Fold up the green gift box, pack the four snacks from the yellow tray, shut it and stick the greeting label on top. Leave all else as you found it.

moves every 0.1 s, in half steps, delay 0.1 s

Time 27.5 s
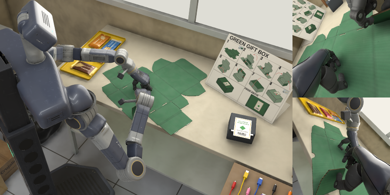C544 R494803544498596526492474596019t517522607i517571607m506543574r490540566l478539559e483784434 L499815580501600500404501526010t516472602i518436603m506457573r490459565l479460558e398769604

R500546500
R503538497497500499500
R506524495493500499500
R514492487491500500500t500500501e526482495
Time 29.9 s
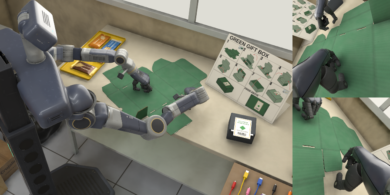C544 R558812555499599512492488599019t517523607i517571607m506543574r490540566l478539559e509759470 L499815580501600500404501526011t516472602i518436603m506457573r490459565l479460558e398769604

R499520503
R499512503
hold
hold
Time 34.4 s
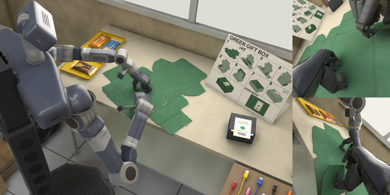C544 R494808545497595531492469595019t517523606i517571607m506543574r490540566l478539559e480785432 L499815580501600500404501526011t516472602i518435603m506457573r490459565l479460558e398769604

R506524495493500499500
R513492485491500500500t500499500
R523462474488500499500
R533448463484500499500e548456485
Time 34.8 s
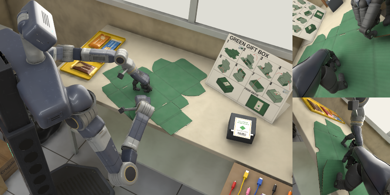C544 R497807541498597525492475597019t517523606i517571607m506543574r490540566l478539559e484782432 L499815580501600500404501526011t516472602i518435603m506457573r490459565l479460558e398769604

R543448454480500500500e554446484
R553448458485500500500e549448486
R564450471491500500500
R576458489494500501500
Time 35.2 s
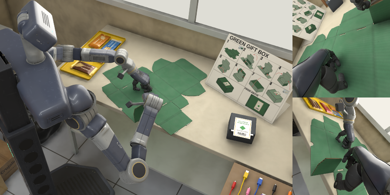C544 R508796532499599514492486599019t517522606i517571607m506543574r490540566l478539559e494772429 L499815580501600500404501526011t516472602i518435603m506457573r490459565l479460558e398769604

R587470506496500500500
R590486529
R592498546e545466554
R590504553e544466561
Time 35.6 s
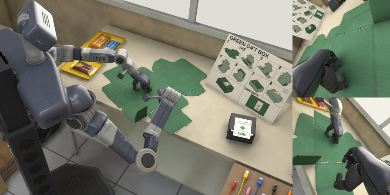C544 R527792538498599512492488599019t517522606i517571607m506543574r490540566l478539559e504764438 L499815580501600500404501526011t516472602i518435603m506457573r490459565l479460558e398769604

R590506553e538470568
R590506551e532472574
R589510550e525472579
R580532545e516480578
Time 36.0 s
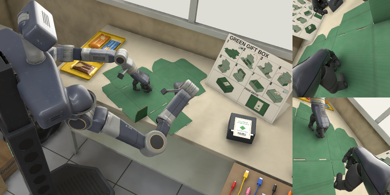C544 R547793549498599512492488599019t517522606i517571607m506543574r490540566l478539559e511757454 L499815580501600500404501526011t516472602i518435603m506457573r490459565l479460558e398769604

R567558540e506490576
R546580527
R525590515
R509570505
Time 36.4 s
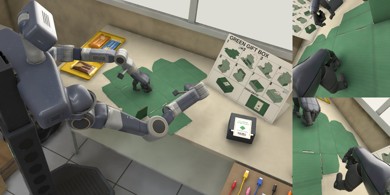C544 R557808555498599512492487599019t517522606i517571607m506543574r490540566l478539559e511757469 L499815580501600500404501526011t516472602i518435603m506457573r490459565l479460558e398769604

R503538501
R500522500
R500520500
R500514500
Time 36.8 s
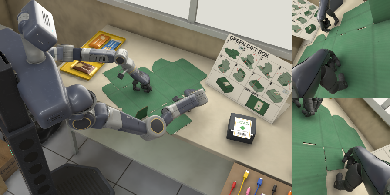C544 R558814556499599513492487599019t517523606i517571607m506543574r490540566l478539559e509759471 L499815580501600500404501526011t516472602i518435603m506457573r490459565l479460558e398769604

hold
Rt500500501
hold
R498500501
R498468501
R501432502t500500501
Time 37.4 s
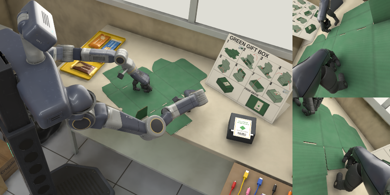C544 R557814556499599512492488599019t517523606i517571607m506543574r490540566l478539559e510759470 L499815580501600500404501526011t516472602i518435603m506457573r490459565l479460558e398769604

R500410500e519462480
R495410498
R478422486
R456438472t500500499
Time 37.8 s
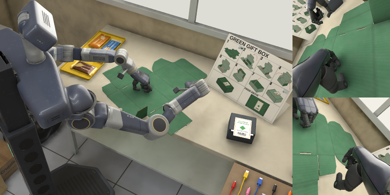C544 R557795555500599512492488599019t517523607i517571607m506543574r490540566l478539559e513753464 L499815580501600500404501526011t516472602i518435603m506457573r490459565l479460558e398769604

R434466458
R418490450e481528416
R411500446e473530418
R411502446e468530425
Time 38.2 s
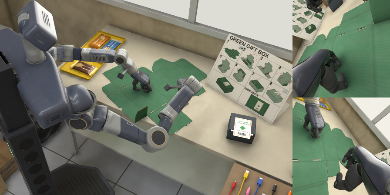C544 R541788545500599512492488599019t517523606i517571607m506543574r490540566l478539559e509758446 L499815580501600500404501526011t516472602i518435603m506457573r490459565l479460558e398769604

R411502446e464530431
R411502446e459530435
R411502446e455528439
R418508450e451528446
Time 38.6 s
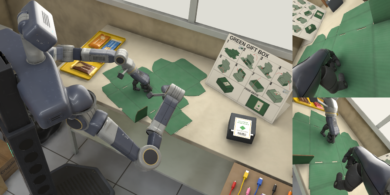C544 R522788533500599513492487599019t517523606i517571607m506543574r490540566l478539559e500765430 L499815580501600500404501526011t516472602i518435603m506457573r490459565l479460558e398769604

R435534464e451534461
R457558482
R478550495
R492530502
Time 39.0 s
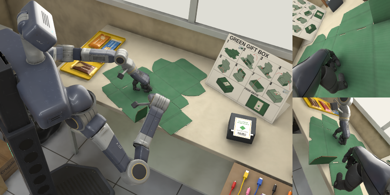C544 R510796526499599513492487599019t517523606i517571607m506543574r490540566l478539559e491772425 L499815580501600500404501526011t516472602i518435603m506457573r490459565l479460558e398769604

R499522503
R501520502
R501512502
hold
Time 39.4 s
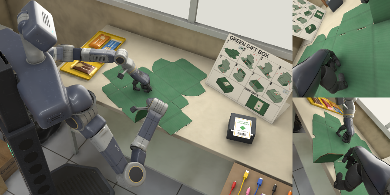C544 R509801526499599512492488599019t517523606i517571607m506543574r490540566l478539559e489774425 L499815580501600500404501526011t516472602i518435603m506457573r490459565l479460558e398769604

hold
R494500507
R491498513
R490498516
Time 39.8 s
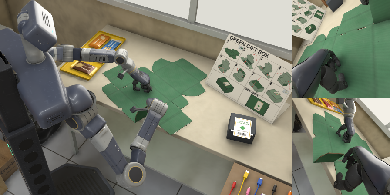C544 R509801527499599512492488599019t517523606i517571607m506543574r490540566l478539559e490774426 L499815580501600500404501526011t516472602i518435603m506457573r490459565l479460558e398769604

R488496517
R479486525
R472480535
R473484537
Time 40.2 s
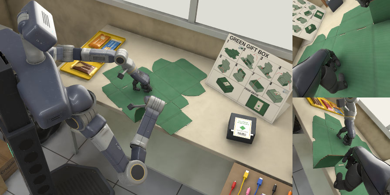C544 R505798531499599512492488599019t517523606i517571607m506543574r490540566l478539559e493773429 L499815580501600500404501526011t516472602i518435603m506457573r490459565l479460558e398769604

R474492534e520492524
R474500534
R473506532
R476514529509500500500
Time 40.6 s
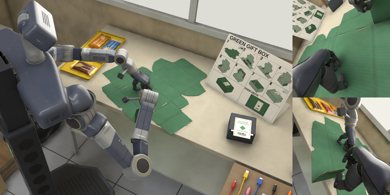C544 R499797539499599512492488599019t517523606i517571607m506543574r490540566l478539559e496773435 L499815580501600500404501526011t516472602i518435603m506457573r490459565l479460558e398769604

R479522525521500502500
R483532521525500502500
R486540517525500502500
R493546510516500501500
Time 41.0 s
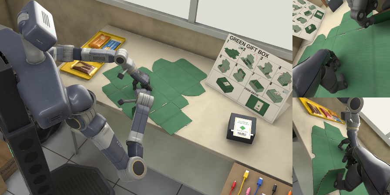C544 R494802544498597526492474596019t517523606i517571607m506543574r490540566l478539559e485782433 L499815580501600500404501526011t516472602i518435603m506457573r490459565l479460558e398769604

R500544500t500500501
R503538497497500499500
R505528497493500499500
R504516498
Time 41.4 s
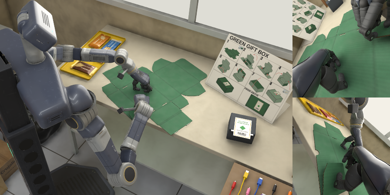C544 R494811544498596529492471595018t517523606i517571607m506543574r490540566l478539559e481785432 L499815580501600500404501526011t516472602i518435603m506457573r490459565l479460558e398769604

Rt499499501
Rt499498501
R501508502
R504504498498500501500t499497502
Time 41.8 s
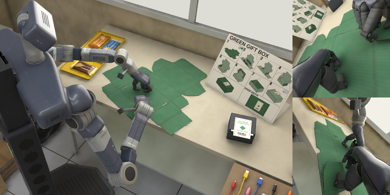C544 R494811544498596528492472596017t517525605i517571607m506543574r490540566l478539559e481784432 L499815580501600500404501526011t516472602i518435603m506457573r490459565l479460558e398769604

R512482488496500500500t499496502e518484492
R524460476493500499500e533470485
R533448463487500500500
R541448455480500500500t500501499
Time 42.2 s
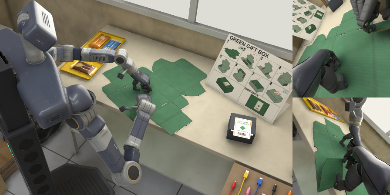C544 R499804539499598522492478597021t516521607i517571607m506543574r490540566l478539559e487779430 L499815580501600500404501526011t516472602i518435603m506457573r490459565l479460558e398769604

R553448458485500500500
R565448470491500500500
R576458489494500501500
R585470507496500500500
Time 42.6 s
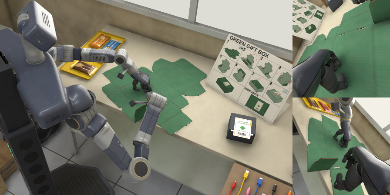C544 R513794532499599513492487599020t516522606i517571607m506543574r490540566l478539559e497769430 L499815580501600500404501526011t516472602i518435603m506457573r490459565l479460558e398769604

R590486529e547462540
R592498546e547464553
R592504552e541470565
R590506553e536472569
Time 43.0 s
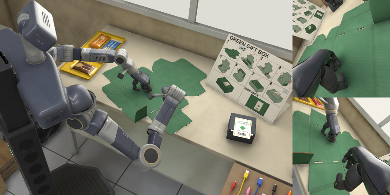C544 R532792540498599512492488599019t516522606i517571607m506543574r490540566l478539559e506761441 L499815580501600500404501526011t516472602i518435603m506457573r490459565l479460558e398769604

R590508551
R589512550
R581532547
R567556540
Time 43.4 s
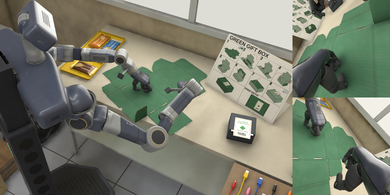C544 R551795551498599512492488599019t516522606i517571607m506543574r490540566l478539559e512756459 L499815580501600500404501526011t516472602i518435603m506457573r490459565l479460558e398769604

R545580526
R525590515
R509570505
R503538501e496506511
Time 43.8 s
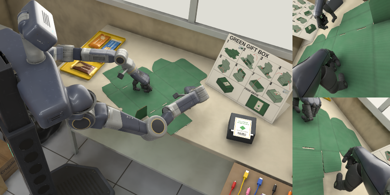C544 R557811556498599512492488599019t516522606i517571607m506543574r490540566l478539559e510759470 L499815580501600500404501526011t516472602i518435603m506457573r490459565l479460558e398769604

R500522500e502500504
R500518500
R498514501
hold
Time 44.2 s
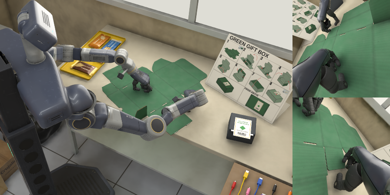C544 R557814555499599513492487599019t516522606i517571607m506543574r490540566l478539559e510759470 L499815580501600500404501526011t516472602i518435603m506457573r490459565l479460558e398769604

hold
R494508507
R489506514t501500501
R484506518
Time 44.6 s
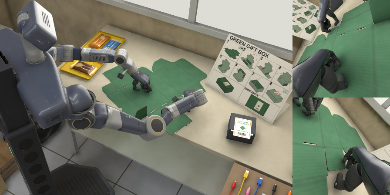C544 R557814557499599512492488599019t516523606i517571607m506543574r490540566l478539559e509759470 L499815580501600500404501526011t516472602i518435603m506457573r490459565l479460558e398769604

R486506517
R487506515t501500501
R487508515t502501501
R487508515
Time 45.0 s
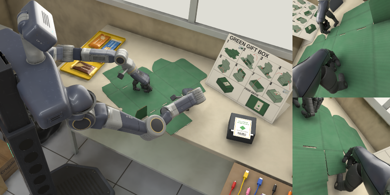C544 R556814558500599512492488599021t514521607i517571607m506543574r490540566l478539559e509759471 L499815580501600500404501526011t516472602i518435603m506457573r490459565l479460558e398769604

Rt504502501
R490502511
R490496511t505504500
R490490511t506505499
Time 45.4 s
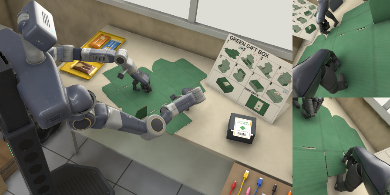C544 R555813559500599512492488599023t514519608i517571607m506543574r490540566l478539559e509759471 L499815580501600500404501526011t516472602i518435603m506457573r490459565l479460558e398769604

R489482509
R488472512t507507497
R485468516t507508497
R481466520t507508497
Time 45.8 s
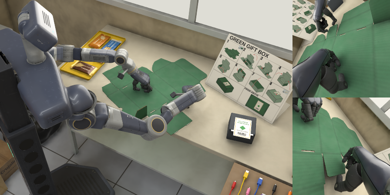C544 R555808559500599512492488599022t515519607i517571607m506543574r490540566l478539559e510758470 L499815580501600500404501526011t516472602i518435603m506457573r490459565l479460558e398769604

R476464524t507509497
R472466530
R469472534t507509498
R467480537
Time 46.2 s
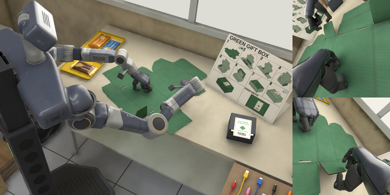C544 R551799564500599513492487599017t518524604i517571607m506543574r490540566l478539559e511755470 L499815580501600500404501526011t516472602i518435603m506457573r490459565l479460558e398769604

R467488539t505505500e502490514
R469494538t503501501
R470498536t501498502
R468502537t499496503
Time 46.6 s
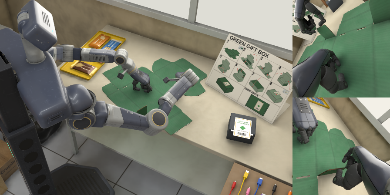C544 R545797571499599512492488599012t522529603i517571607m506543574r490540566l478539559e511753474 L499815580501600500404501526011t516472602i518435603m506457573r490459565l479460558e398769604

R470508536t498495504
R475514531509500500500t497494504
R477524526521500502500t497494503
R482536519525500502500t497495502
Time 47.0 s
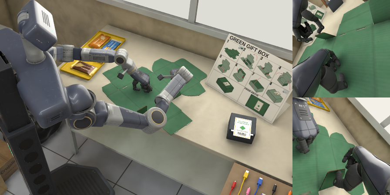C544 R539799578498598519492481598018t519523607i517571607m506543574r490540566l478539559e509757475 L499815580501600500404501526011t516472602i518435603m506457573r490459565l479460558e398769604

R485542516525500502500t498497501
R493546510516500501500t498498500e480536494
R500546500t499499500
R503538497497500499500
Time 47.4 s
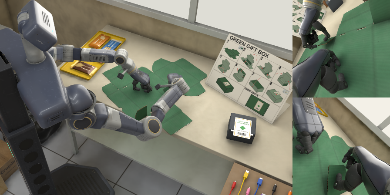C544 R537808581497595530492470595021t516521607i517571607m506543574r490540566l478539559e505766474 L499815580501600500404501526011t516472602i518435603m506457573r490459565l479460558e398769604

R506524495493500499500t500501500
R515492484491500500500
R523464474489500501500t499500500
R535448462486500498500
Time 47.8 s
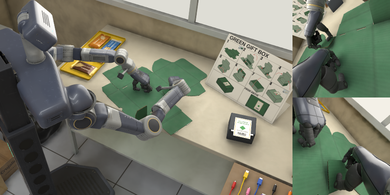C544 R540807577498597525492475597020t516522607i517571607m506543574r490540566l478539559e507763474 L499815580501600500404501526011t516472602i518435603m506457573r490459565l479460558e398769604

R539448451481500498500t500501499
R539452440485500500500e525458473
R535458431489500501500e518468459
R529468419e512486444
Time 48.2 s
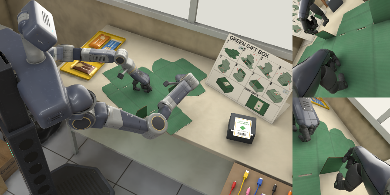C544 R548797564499599514492486599019t516523606i517571607m506543574r490540566l478539559e512755467 L499815580501600500404501526011t516472602i518435603m506457573r490459565l479460558e398769604

R520478409496500500500
R512490402
R507500400
R503506397
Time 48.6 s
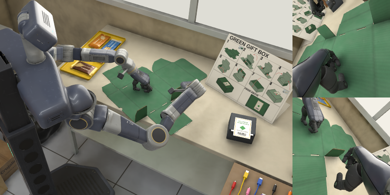C544 R551794543500599512492488599019t516523606i517571607m506543574r490540566l478539559e511757451 L499815580501600500404501526011t516472602i518435603m506457573r490459565l479460558e398769604

R502510398e475518426
R499526406e473520436
R496546420e468528449
R492572444e466536469
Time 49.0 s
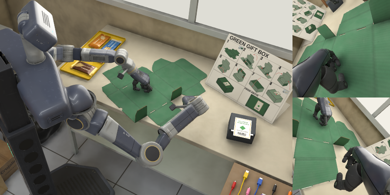C544 R551800522500599512492488599019t516523606i517571607m506543574r490540566l478539559e504763436 L499815580501600500404501526011t516472602i518435603m506457573r490459565l479460558e398769604

R489584467e467538486
R492564486
R497534497
R499520503
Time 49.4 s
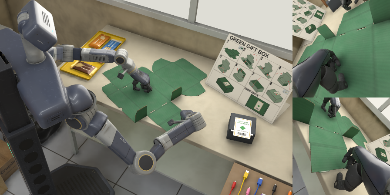C544 R550813517499599512492488599019t516523606i517571607m506543574r490540566l478539559e499769435 L499815580501600500404501526011t516472602i518435603m506457573r490459565l479460558e398769604

R499518503
R499512503
hold
Rt501499501
hold
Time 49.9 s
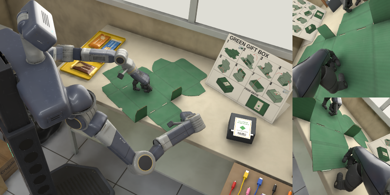C544 R550814518500599512492488599019t516523605i517571607m506543574r490540566l478539559e499769435 L499815580501600500404501526011t516472602i518435603m506457573r490459565l479460558e398769604

Rt501499502
R493506510
R486506517
R483508521
R486508517
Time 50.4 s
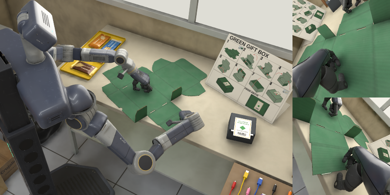C544 R548814520500599512492488599019t516523606i517571607m506543574r490540566l478539559e499770436 L499815580501600500404501526011t516472602i518435603m506457573r490459565l479460558e398769604

R489508514
R488508517t502500501
Rt503500501
R489508514t504501501
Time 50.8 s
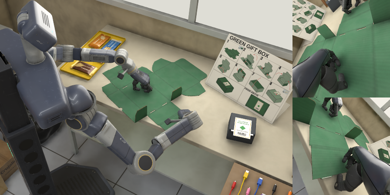C544 R548814521500599512492489599021t514521607i517571607m506543574r490540566l478539559e499770436 L499815580501600500404501526011t516472602i518435603m506457573r490459565l479460558e398769604

R490506511
R490502511t505503500
R492498510t506504500
R492492510
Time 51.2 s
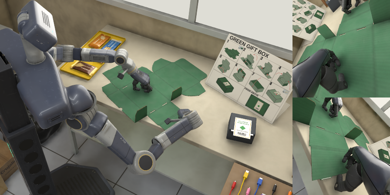C544 R547814521500599511492489599023t514519608i517571607m506543574r490540566l478539559e499770436 L499815580501600500404501526011t516472602i518435603m506457573r490459565l479460558e398769604

R492486510t507506498
R489478509e506490493
R486470513t507508497
R483466516
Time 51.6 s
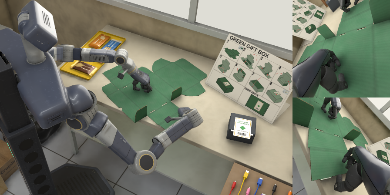C544 R547809521500599512492488599023t515519608i517571607m506543574r490540566l478539559e500768435 L499815580501600500404501526011t516472602i518435603m506457573r490459565l479460558e398769604

R480460523t507509496
R477460526t507510496
R480476523t508510497
hold
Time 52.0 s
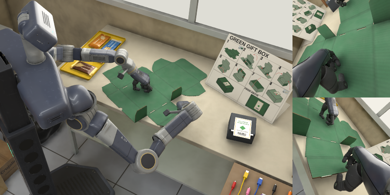C544 R545801524500599512492488599019t517522605i517571607m506543574r490540566l478539559e502765435 L499815580501600500404501526011t516472602i518435603m506457573r490459565l479460558e398769604

hold
hold
Rt505506501
Rt504505502
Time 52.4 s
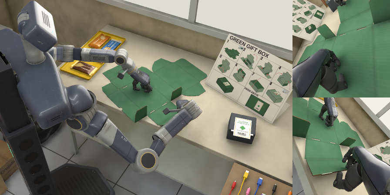C544 R545801524500599512492488599017t518525603i517571607m506543574r490540566l478539559e502765435 L499815580501600500404501526011t516472602i518435603m506457573r490459565l479460558e398769604

Rt504504502
Rt504504502
R490508511t503503503
R483496521
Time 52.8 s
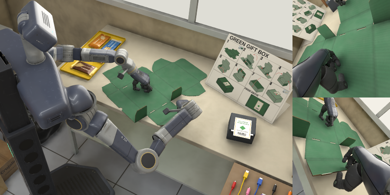C544 R545801524499599512492488599018t518524605i517571607m506543574r490540566l478539559e502765435 L499815580501600500404501526011t516472602i518435603m506457573r490459565l479460558e398769604

R472482535
R463478543t504504502
R462482546e509494509
R486494517t503503502e504494500
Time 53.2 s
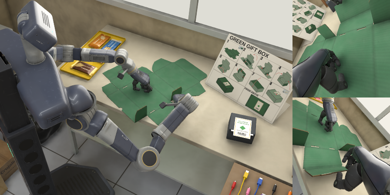C544 R539795531499599512492488599016t519526606i517571607m506543574r490540566l478539559e504763437 L499815580501600500404501526011t516472602i518435603m506457573r490459565l479460558e398769604

R519504478t502500502e497498488
R539528451t500498501e488508483
R546554446t499497500e483518488
R534574460t497497499e481526498
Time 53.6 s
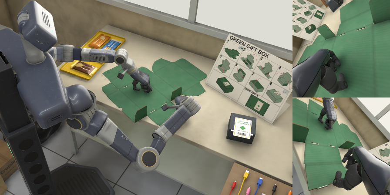C544 R546801523499599512492488599016t520525607i517571607m506543574r490540566l478539559e502765435 L499815580501600500404501526011t516472602i518435603m506457573r490459565l479460558e398769604

R517582479e480528505
R495560504t498498499
R478524528
R469484538
